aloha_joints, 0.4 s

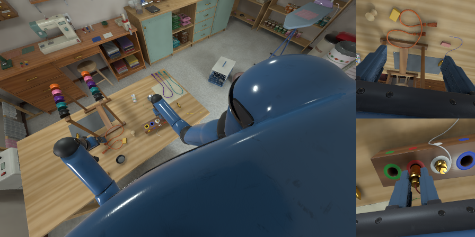R joints -2 17 74 -2 -90 6, 541 -206 100, 1 -3 -100, 7 100 -3, 19. L joints 2 4 123 1 -106 -2, 496 230 284, 35 0 -94, 0 100 0, 94. Torso joints 830. Camera 83 -38 937, 38 -28 -88, -59 -81 0
[0.043, 0.068, 2.138, 0.016, -1.854, -0.039, 1.00, -0.036, 0.291, 1.289, -0.032, -1.566, 0.106, 0.20, 0.830]

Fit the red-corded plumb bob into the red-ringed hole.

[0.044, 0.067, 2.140, 0.017, -1.854, -0.040, 1.00, -0.036, 0.301, 1.197, -0.031, -1.483, 0.110, 0.00, 0.830]
